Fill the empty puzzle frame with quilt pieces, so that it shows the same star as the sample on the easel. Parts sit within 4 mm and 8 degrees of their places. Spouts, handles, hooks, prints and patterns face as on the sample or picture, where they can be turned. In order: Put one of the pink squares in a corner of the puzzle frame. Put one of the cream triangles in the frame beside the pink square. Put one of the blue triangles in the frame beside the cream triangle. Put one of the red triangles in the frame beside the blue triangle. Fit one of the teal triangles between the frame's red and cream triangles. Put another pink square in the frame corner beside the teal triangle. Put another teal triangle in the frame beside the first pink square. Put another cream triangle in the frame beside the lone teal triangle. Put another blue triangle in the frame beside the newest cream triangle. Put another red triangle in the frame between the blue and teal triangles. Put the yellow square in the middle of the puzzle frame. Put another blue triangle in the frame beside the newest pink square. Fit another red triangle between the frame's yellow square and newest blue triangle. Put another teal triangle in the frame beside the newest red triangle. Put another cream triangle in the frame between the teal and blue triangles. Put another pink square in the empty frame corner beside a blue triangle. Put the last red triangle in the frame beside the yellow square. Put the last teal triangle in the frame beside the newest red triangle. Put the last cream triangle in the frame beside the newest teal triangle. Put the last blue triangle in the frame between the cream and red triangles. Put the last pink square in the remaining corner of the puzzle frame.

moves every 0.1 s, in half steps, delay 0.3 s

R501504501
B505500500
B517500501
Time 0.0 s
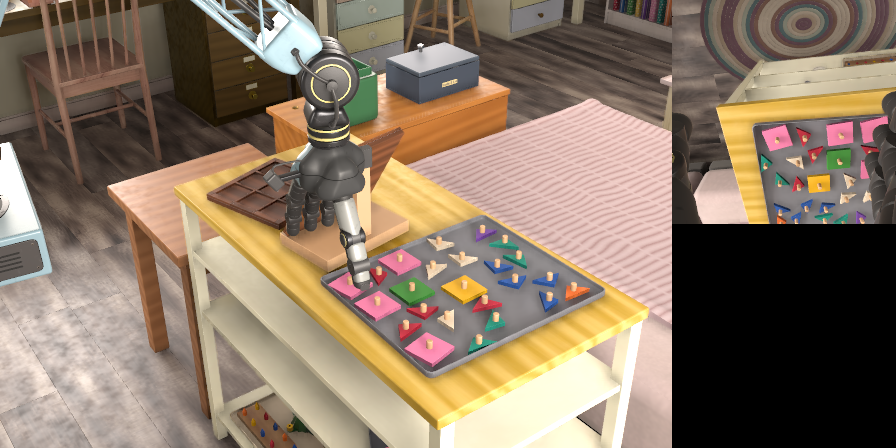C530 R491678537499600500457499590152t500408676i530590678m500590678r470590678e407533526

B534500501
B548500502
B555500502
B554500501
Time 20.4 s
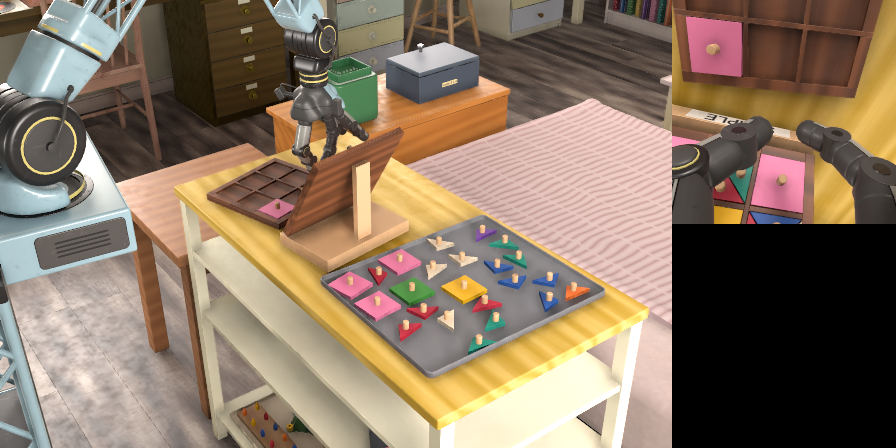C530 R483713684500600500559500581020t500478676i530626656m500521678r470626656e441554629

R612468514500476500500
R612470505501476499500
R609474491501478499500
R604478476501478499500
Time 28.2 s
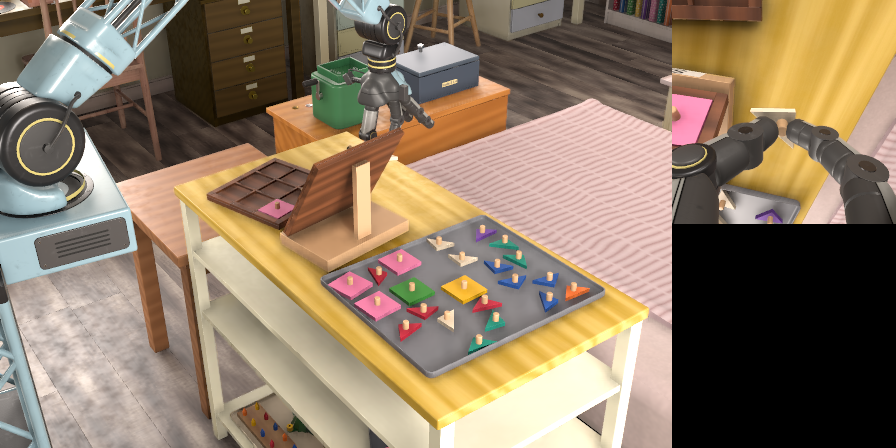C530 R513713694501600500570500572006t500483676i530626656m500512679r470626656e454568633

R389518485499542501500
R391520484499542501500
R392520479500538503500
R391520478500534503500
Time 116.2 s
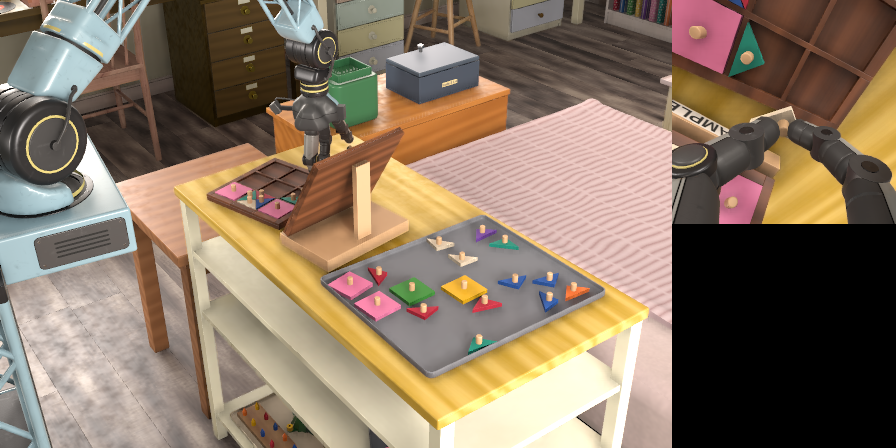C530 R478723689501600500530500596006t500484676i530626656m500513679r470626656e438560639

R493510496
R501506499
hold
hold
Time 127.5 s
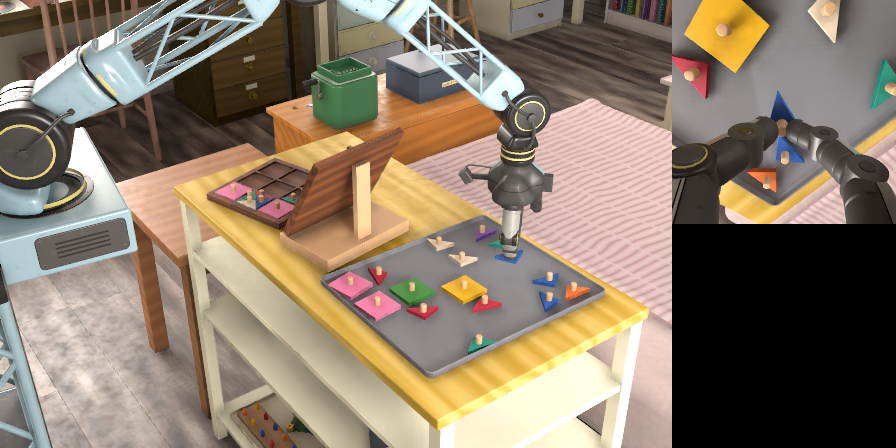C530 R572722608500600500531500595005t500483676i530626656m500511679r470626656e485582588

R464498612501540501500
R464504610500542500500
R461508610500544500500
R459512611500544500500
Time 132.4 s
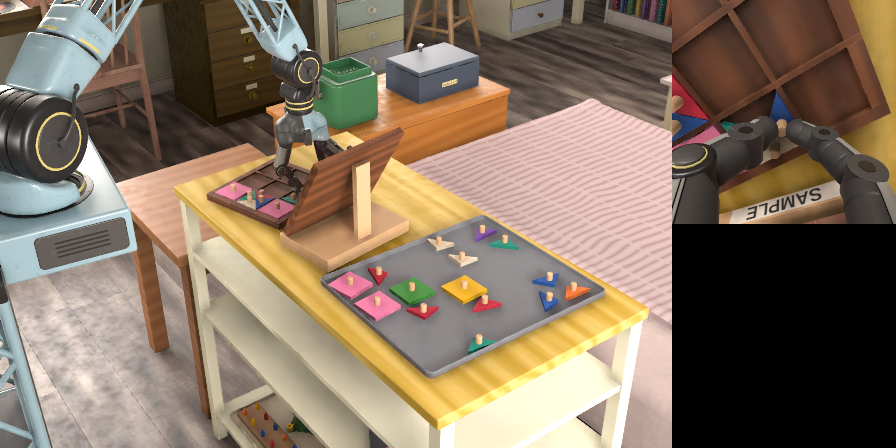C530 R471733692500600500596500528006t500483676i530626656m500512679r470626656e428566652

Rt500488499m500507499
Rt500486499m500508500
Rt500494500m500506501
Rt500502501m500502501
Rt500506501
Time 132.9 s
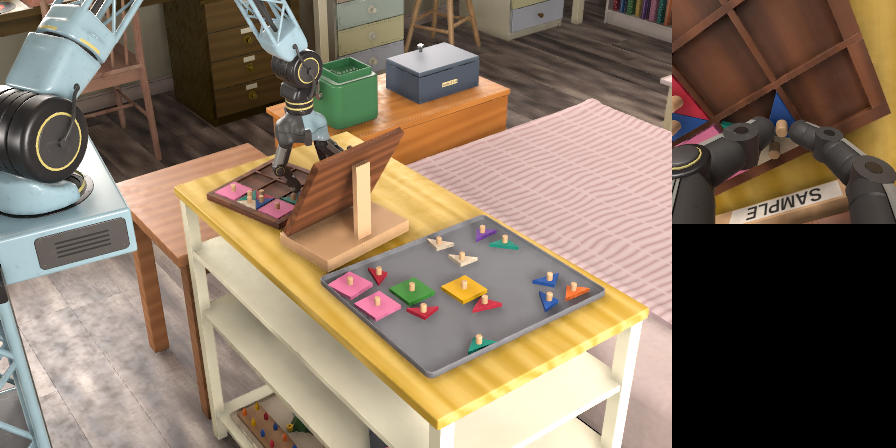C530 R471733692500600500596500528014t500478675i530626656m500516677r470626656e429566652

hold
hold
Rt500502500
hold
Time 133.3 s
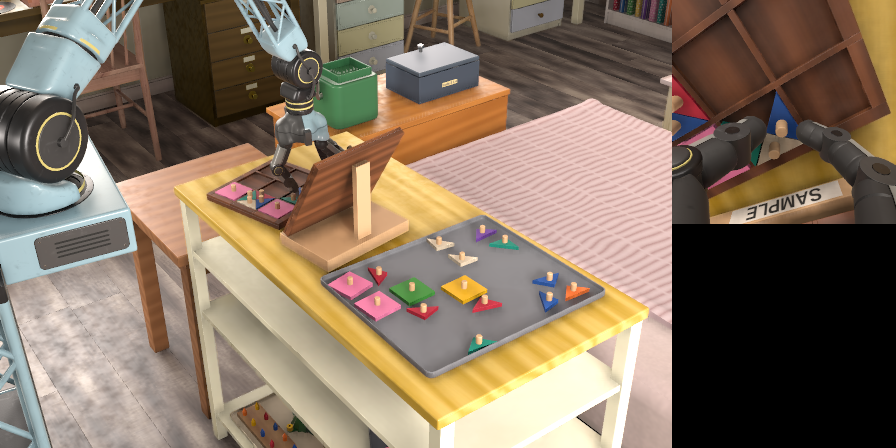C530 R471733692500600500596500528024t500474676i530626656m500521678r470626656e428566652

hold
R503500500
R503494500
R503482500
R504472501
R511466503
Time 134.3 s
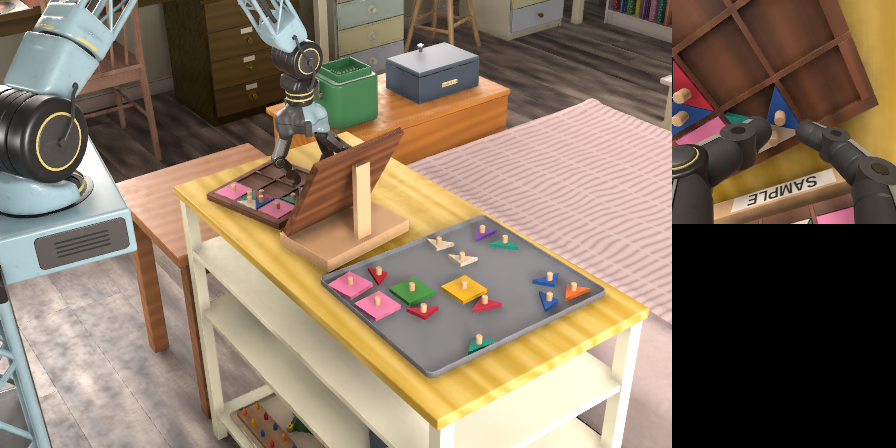C530 R472727692500600500596500528020t500477676i530626656m500520678r470626656e427562650

R607478498500502500500e529508487
R613484498500504500500e534516491
R613488495500504500500e541520489
R614496491500506500500e546524486
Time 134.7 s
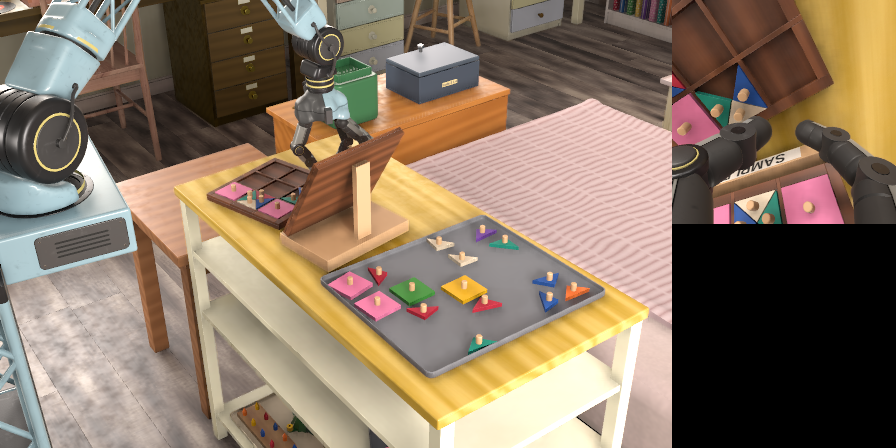C530 R485720692500600500596500528020t500477676i530626656m500520678r470626656e432562647

R616502487501506499500
R613508478500506497500
R608512468499508499500
R602514454500508500500
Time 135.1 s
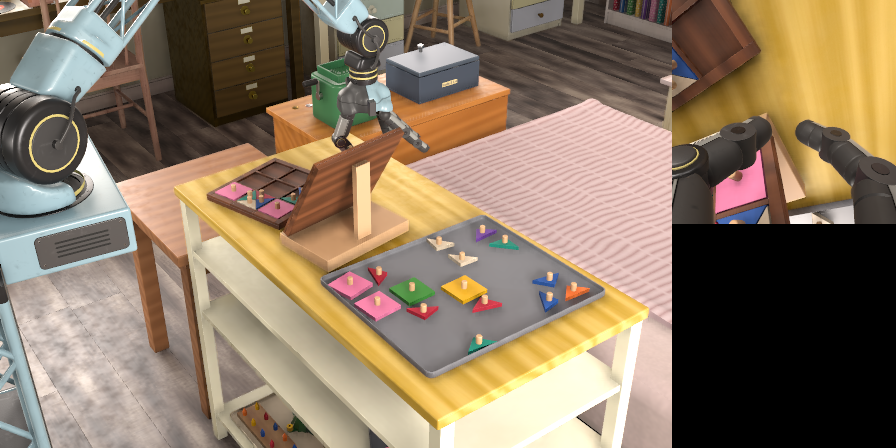C530 R509717691499600500597501525020t500477676i530626656m500520678r470626656e442569645

R595516442501508499500
R582512424501508499500
R568508413501508499500
R551506402500508500500
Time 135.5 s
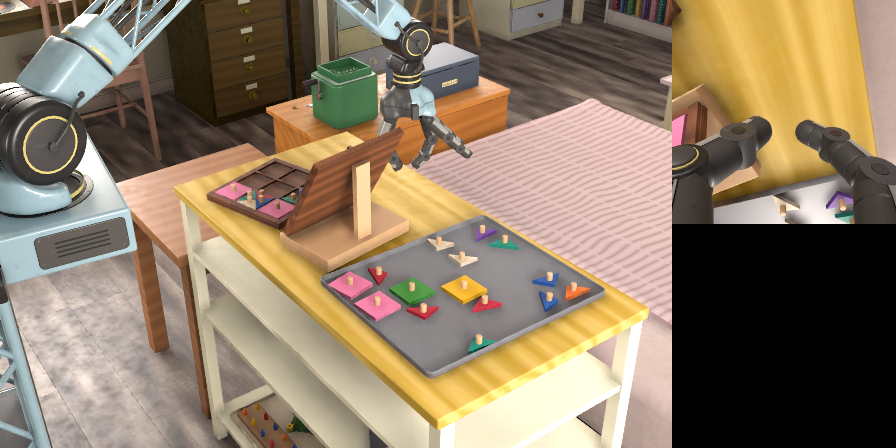C530 R531718685499600499598501520020t500477676i530626656m500520678r470626656e454578642

R535504395500508500500
R516500391500508500500
R505498388500506500500
R495498390500506500500
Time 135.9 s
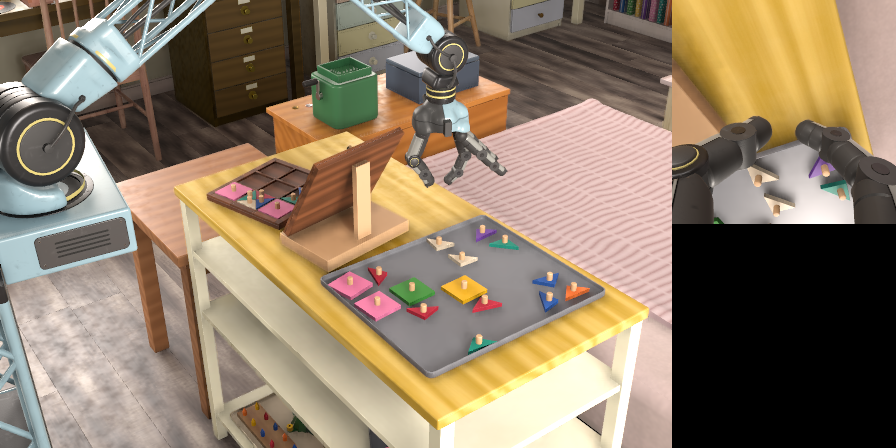C530 R545720667500600500599500515020t500477676i530626656m500520678r470626656e463580633

R487502390500508500500
R481504390500508500500
R478504390497508500500
R475508390497506500500
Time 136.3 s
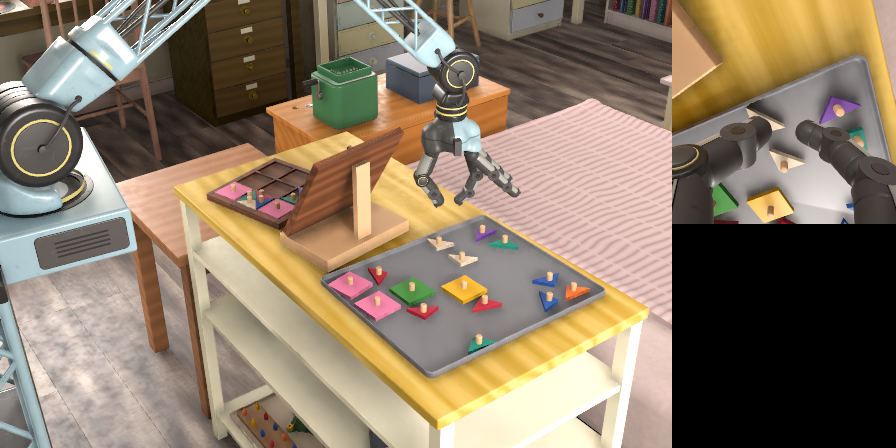C530 R547719644500600501600500510020t500477676i530626656m500520678r470626656e466573622

R473510393499506501500
R470514393499506501500e496466446
R470516393e496470446
R469522397500502500500e499474443
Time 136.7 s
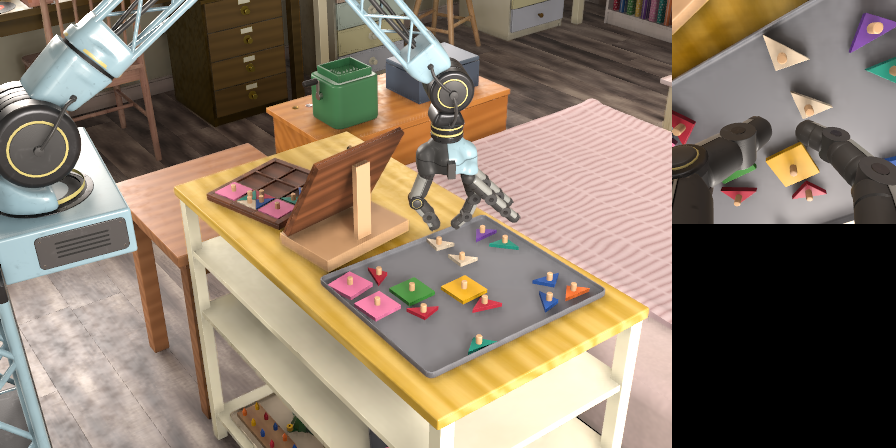C530 R542719621501600500600499504020t500477676i530626656m500520678r470626656e466566611

R469524400e502478441
R473524410499502501500e505482443
R476524424e505488449
R482524444e502492460
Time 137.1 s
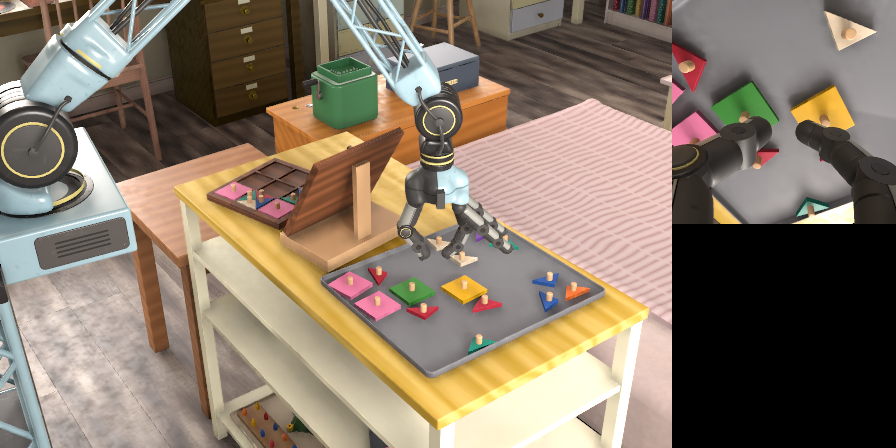C530 R535722599501600500600499502020t500477676i530626656m500520678r470626656e468561600

R487522462e502494472
R493518482e500494483
R500512494e498494490
R503508500e494492494
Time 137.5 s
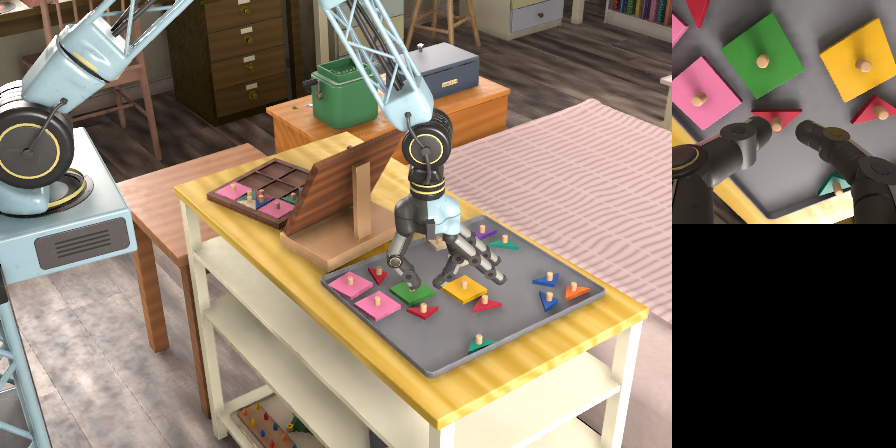C530 R530726583500600500600500501020t500477676i530626656m500520678r470626656e470560590

Re493490496
hold
hold
R503512500
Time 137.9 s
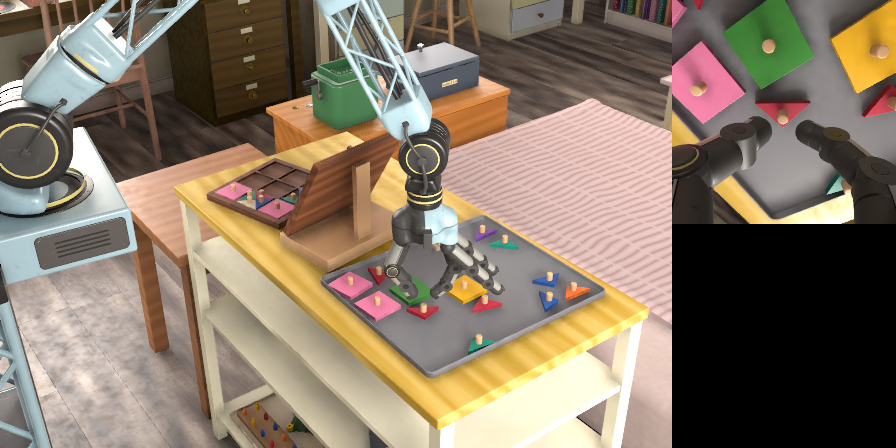C530 R529729580500600500600500501020t500477676i530626656m500520678r470626656e471561588

R503520500
R503528500
R503528500500498500500
R501526499
R500518500
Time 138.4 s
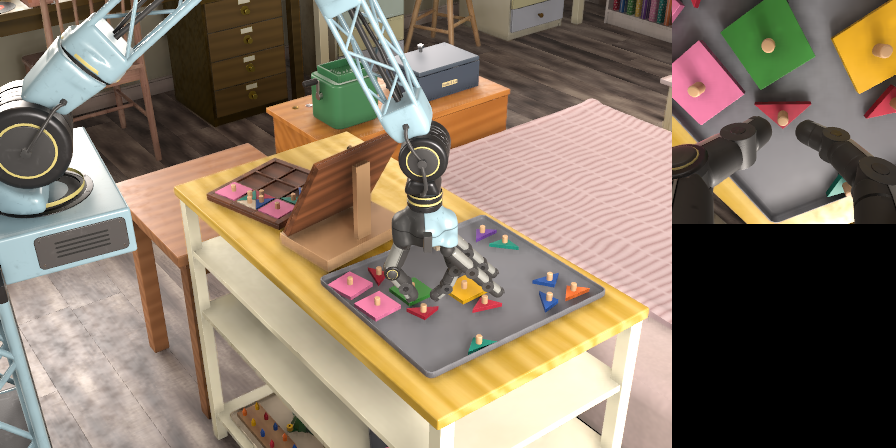C530 R529730580500600500600500501020t500477676i530626656m500520678r470626656e472563588

R501510501
hold
hold
hold
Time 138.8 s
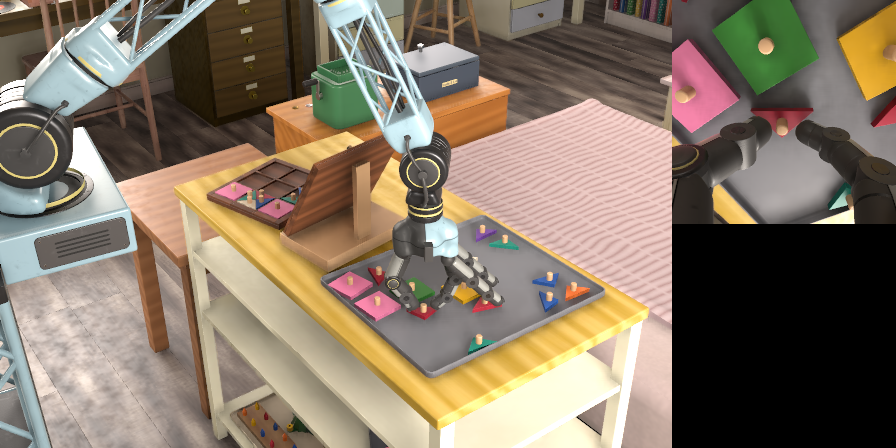C530 R529735580500600500600500502020t500477676i530626656m500520678r470626656e475565588

R501506501
hold
hold
hold
hold
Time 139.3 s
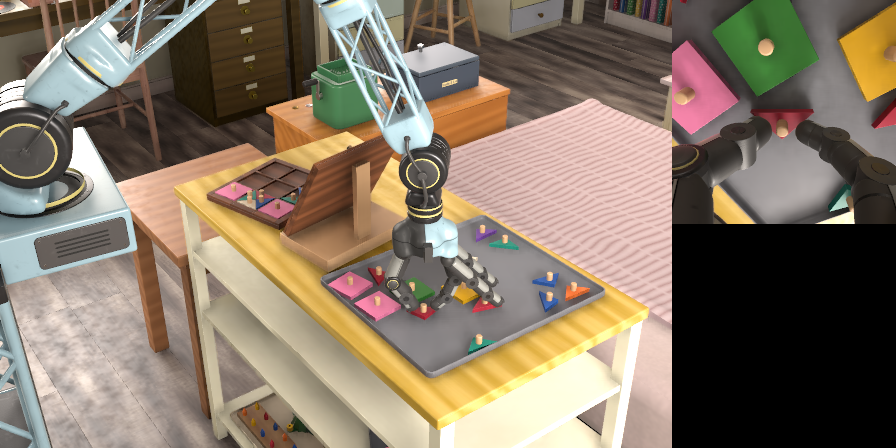C530 R529735580500600500600500502020t500477676i530626656m500520678r470626656e475566588

Rt500507500m500492500
Rt500513500
Rt500513500m500492499
Rt500513499m500492499
Rm500490498
Rt500505498
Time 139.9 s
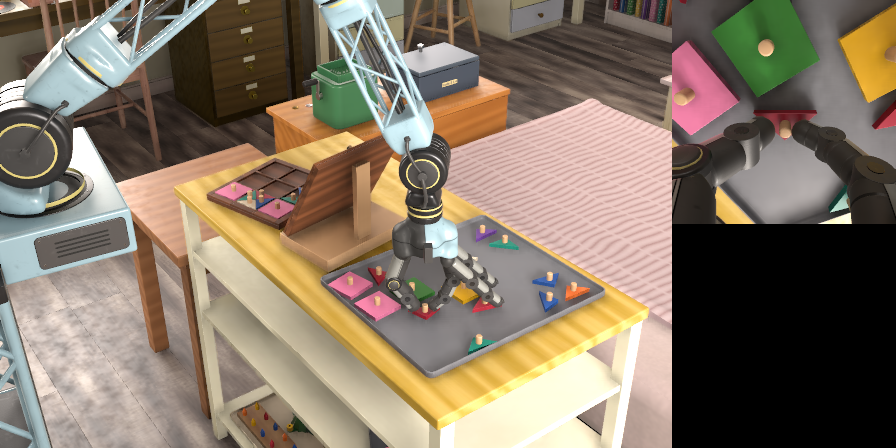C530 R529735580500600500600500502010t500482676i530626656m500516679r470626656e475566588

Rt500500496m500487496
Rt500495496m500485494
Rt500492496m500485494
hold
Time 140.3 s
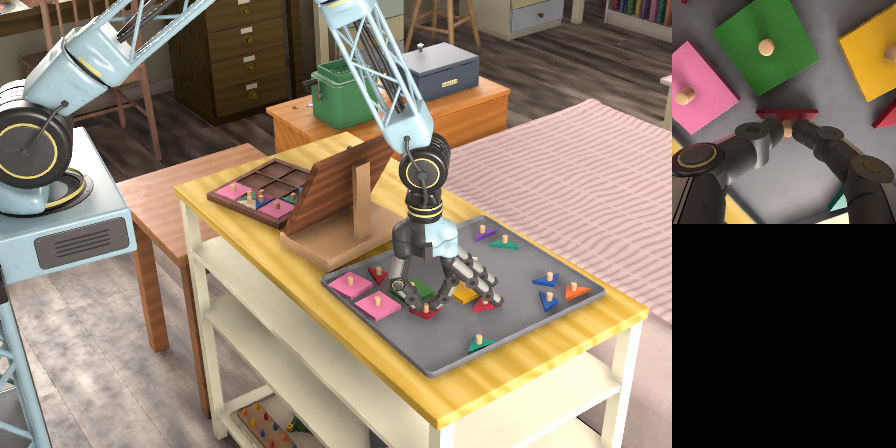C530 R529735580500600500600500502006t500487677i530626656m500517680r470626656e475566588

hold
Rt500508502m500504501
Rt500506503m500509501
Rt500508503m500508500
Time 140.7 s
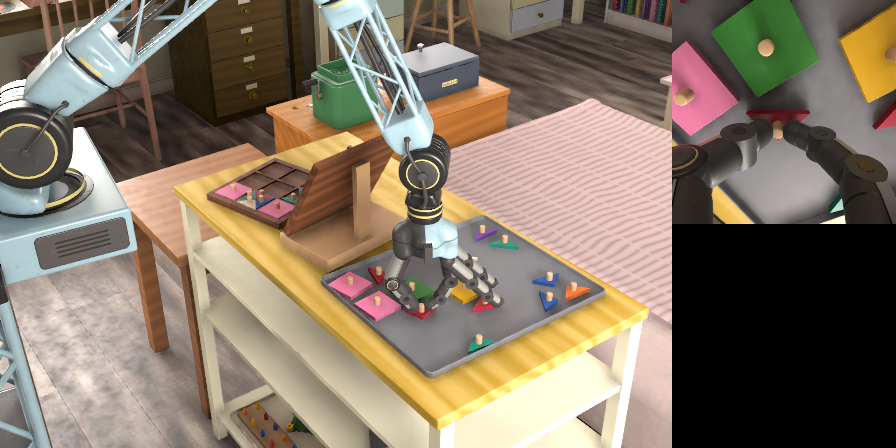C530 R529735580500600500600500502007t500477674i530626656m500508677r470626656e475566588

Rt500503503m500507499
Rt500498502m500508500
R503506500t500491500m500508501
Rt500490497m500503501
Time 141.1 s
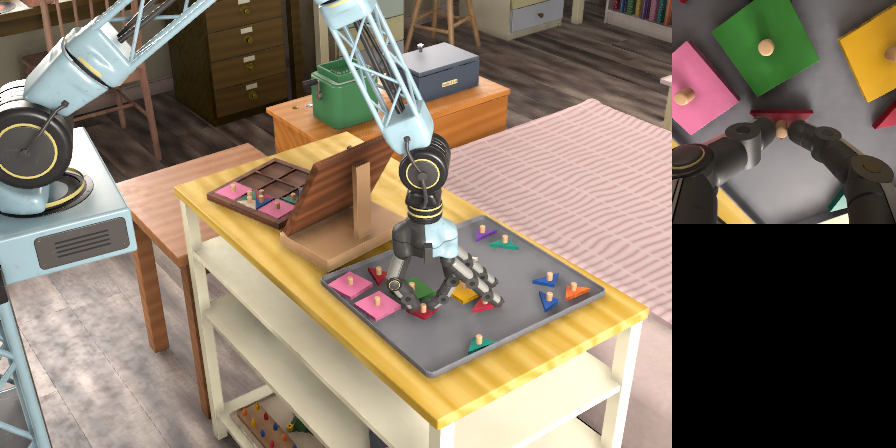C530 R529735580500600500600500502009t500482677i530626656m500514678r470626656e475566588

Rm500499501
Rt500491496m500497500
Rt500498499m500498500
Rt500502501
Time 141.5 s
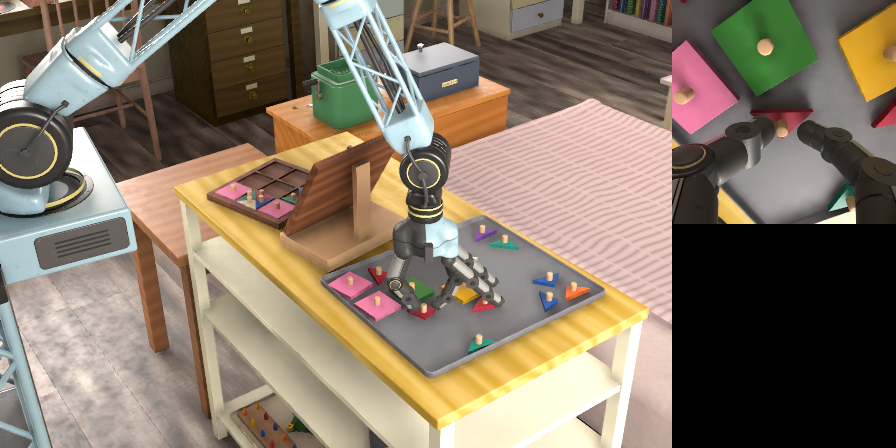C530 R529735580500600500600500502020t500478677i530626656m500522678r470626656e475566588

Rt500504502
Rt500504501m500501500
hold
R501500501
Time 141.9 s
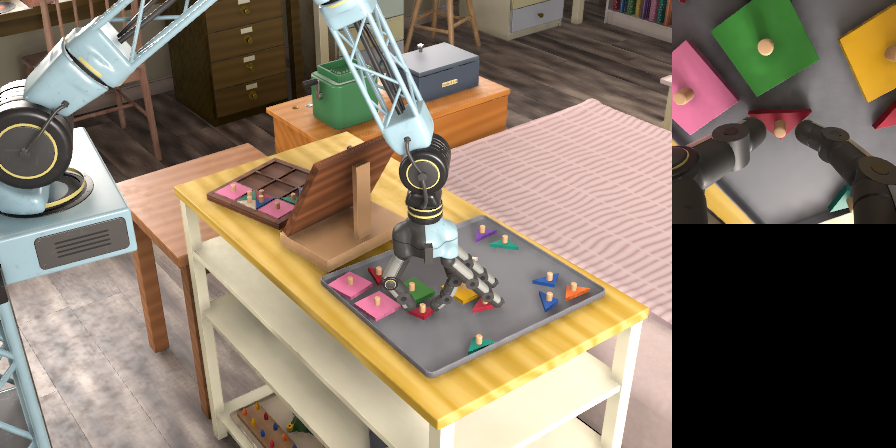C530 R529735580500600500600500502023t500473675i530626656m500520678r470626656e475566588

R501482501
R501460501
R501448501
R500454500
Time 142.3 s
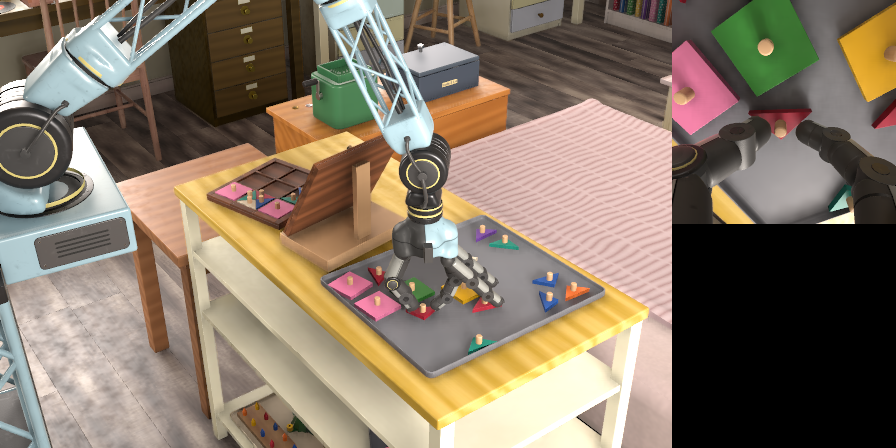C530 R529735580500600500600500502021t500477676i530626656m500521678r470626656e475566588

R503480500
R503508500
R504526501
R504526501
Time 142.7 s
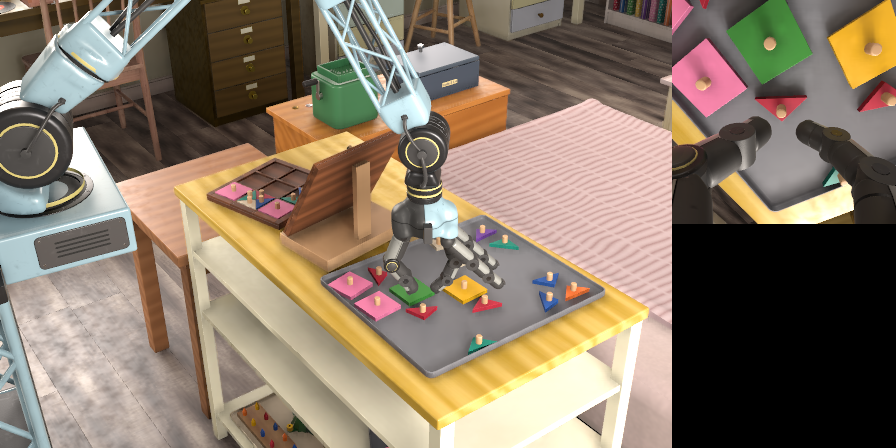C530 R529725580500600500600500502020t500477675i530626656m500521678r470626656e469559588

R501516501
hold
hold
R501512501500498500500
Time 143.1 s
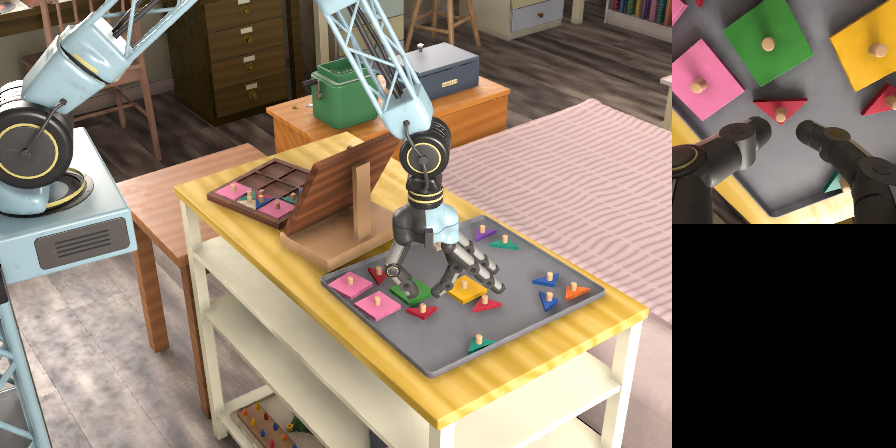C530 R529728580500600500600500502020t500477675i530626656m500521678r470626656e471561588

R500522500500496500500
R500530500500494500500
R501530501
R501524501
R501518501
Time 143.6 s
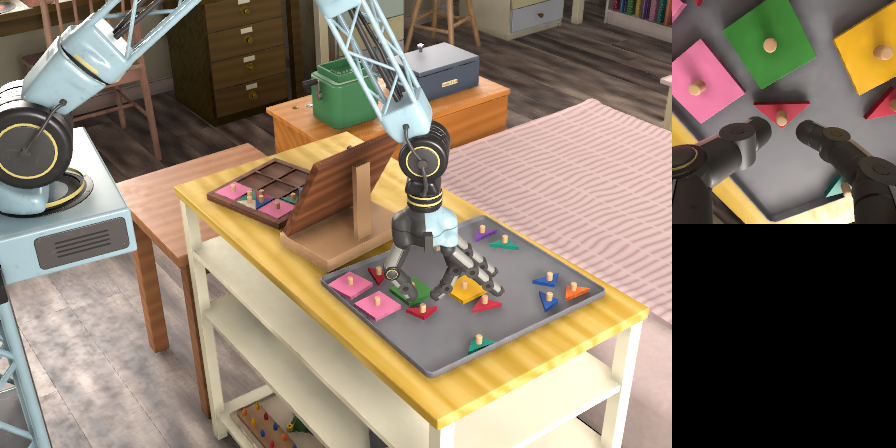C530 R529730580500600500600500503020t500477675i530626656m500521678r470626656e472562587

R503510500
hold
hold
hold
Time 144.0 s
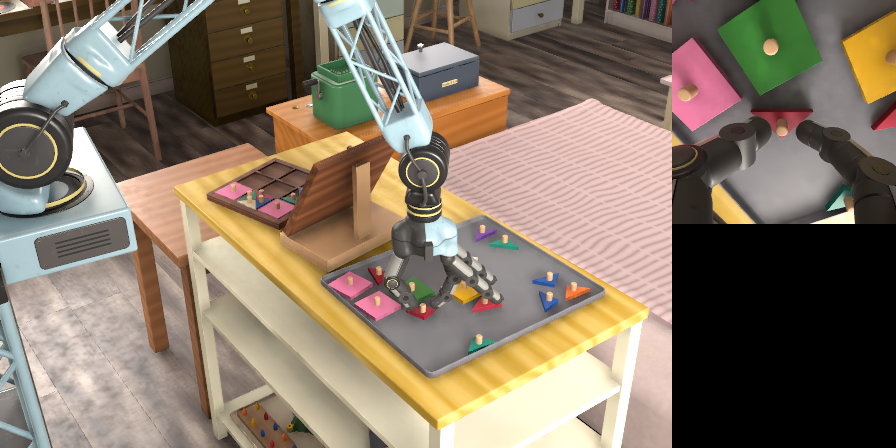C530 R529735580500600500600500505020t500477675i530626656m500521678r470626656e475565587

Rt500506500m500492500
hold
Rm500491499
hold
Rt500502500m500496499
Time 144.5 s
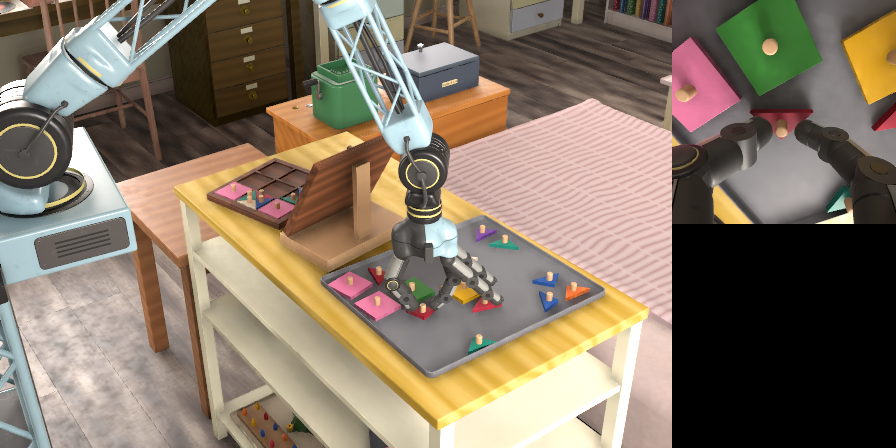C530 R529735580500600500600500505015t500479676i530626656m500517679r470626656e475565587

Rt500504500m500494499
Rt500505500m500492499
Rt500506500m500491498
Rt500507499m500490497
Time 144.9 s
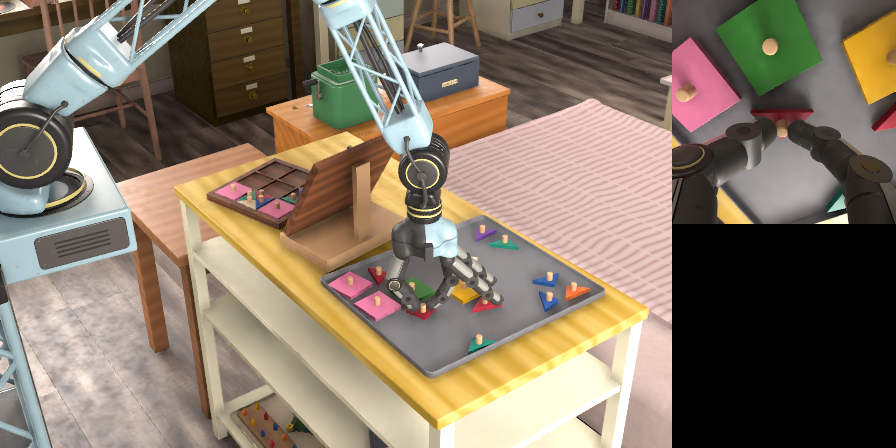C530 R529735580500600500600500505008t500482676i530626656m500513678r470626656e475565587

Rm500489496
hold
R501506501
Rt500491500m500507500
Rt500488499m500507499
Rt500490497m500507499
Rt500490498m500506500
Rt500497500m500502500
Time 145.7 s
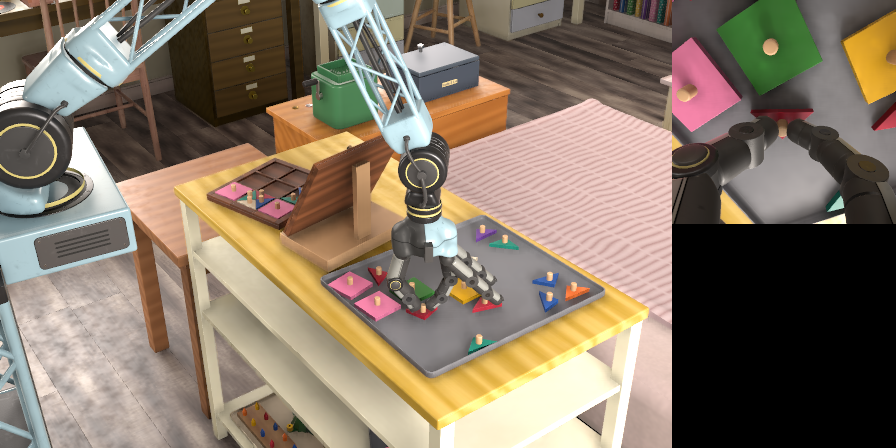C530 R529735580500600500600500505007t500482677i530626656m500513679r470626656e475565587

Rt500502501
Rt500505501
Rt500505500
Rt500504500m500500499
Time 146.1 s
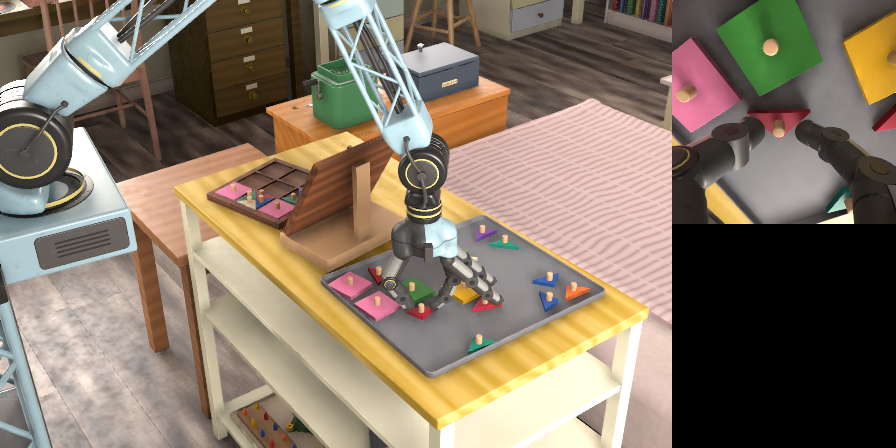C530 R529735580500600500600500505026t500471675i530626656m500520679r470626656e475565587

hold
hold
hold
hold
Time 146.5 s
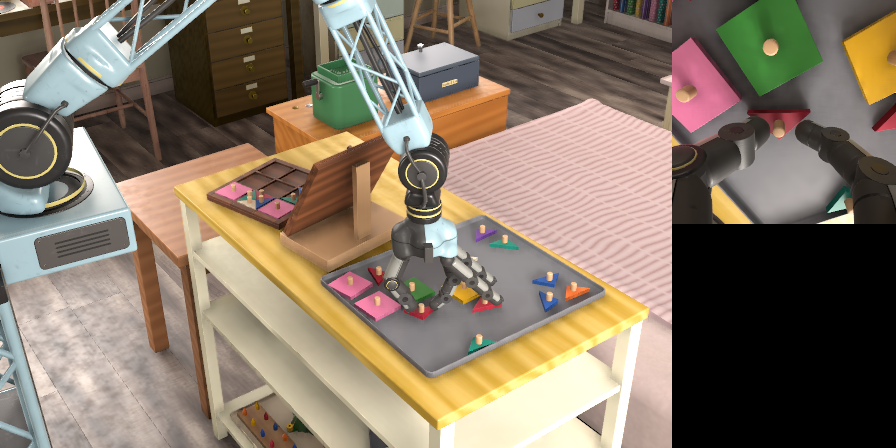C530 R529735580500600500600500505020t500476676i530626656m500520678r470626656e475565587

hold
Rt500506500m500493501
hold
Rm500492500
Rm500495499
Rt500502500m500495499
Rt500503499m500493498
Rt500504499m500491498
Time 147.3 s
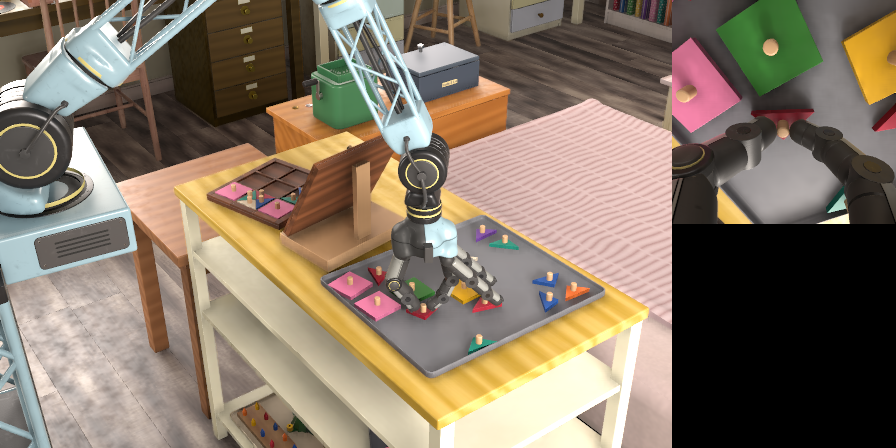C530 R529735580500600500600500505009t500482676i530626656m500514679r470626656e475565587

Rt500506498m500489497
Rt500507498m500488496
Rt500508497m500488495
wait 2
R503502500
R503494500
R501480501
R501464504
R506450514
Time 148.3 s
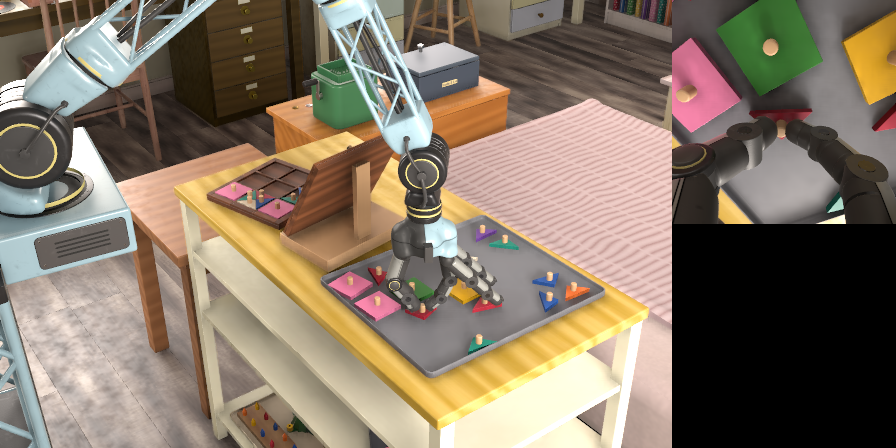C530 R529735580500600500600500505006t500482676i530626656m500511679r470626656e475565587

R512444531
R521444559
R530450582
R534462600
